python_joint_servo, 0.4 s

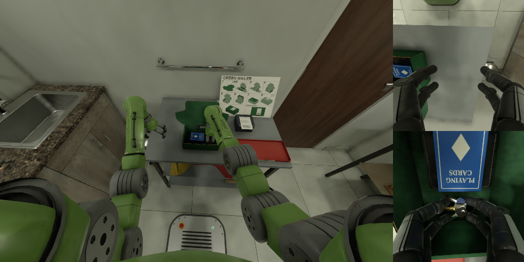R joints -15 26 45 14 29 -99 45, 621 -62 831, 4 -1 -100, 100 -1 4, 27, tips 17 -23 146, 18 20 145, -18 23 146, -18 -22 146. L joints 11 -9 78 43 54 -131 -51, 551 263 955, 14 -7 -99, 1 100 -7, 80, tips 19 48 147, 18 -48 147, -18 -48 146, -18 48 147. Torso joints 733. Base. Camera 110 4 1572, 61 3 -79, 5 -100 0
right.servo_j([-0.254, 0.456, 0.785, 0.241, 0.514, -1.733, 0.794])
right.gripper.move(0.027)
right.move_thumb(0.017, -0.023, 0.146)
right.move_index(0.018, 0.020, 0.145)
right.move_middle(-0.018, 0.023, 0.146)
right.move_ring(-0.018, -0.022, 0.146)
left.servo_j([0.190, -0.162, 1.362, 0.751, 0.937, -2.294, -0.895])
left.gripper.move(0.080)
left.move_thumb(0.019, 0.048, 0.147)
left.move_index(0.018, -0.048, 0.147)
left.move_middle(-0.018, -0.048, 0.146)
left.move_ring(-0.018, 0.048, 0.147)
torso.move(0.733)
base.move(0.000, 0.000, 0.000)

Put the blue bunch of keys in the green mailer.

right.servo_j([-0.247, 0.501, 0.708, 0.229, 0.505, -1.686, 0.765])
right.gripper.move(0.012)
right.move_thumb(0.018, -0.018, 0.145)
right.move_index(0.018, 0.014, 0.144)
right.move_middle(-0.018, 0.015, 0.144)
right.move_ring(-0.018, -0.015, 0.144)
left.servo_j([0.190, -0.159, 1.360, 0.749, 0.938, -2.294, -0.895])
left.gripper.move(0.079)
left.move_thumb(0.018, 0.048, 0.147)
left.move_index(0.018, -0.047, 0.147)
left.move_middle(-0.018, -0.049, 0.147)
